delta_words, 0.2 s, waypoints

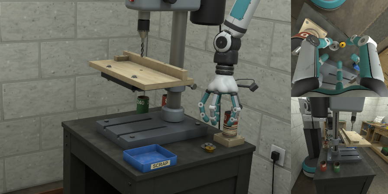R 270 469 1415, -3 99 -17, -94 -8 -34, 68, tips 0 -42 146, 40 -13 146, 25 34 147, -25 34 146, -41 -13 147. Camera 575, 1 28 96, 100 -5 0

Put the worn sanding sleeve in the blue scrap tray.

R right 31 up 43 away 22 tipnear 7 ccw 12 tipleft 8 open 3t500499500i502499500m501502500r499501500l499500500
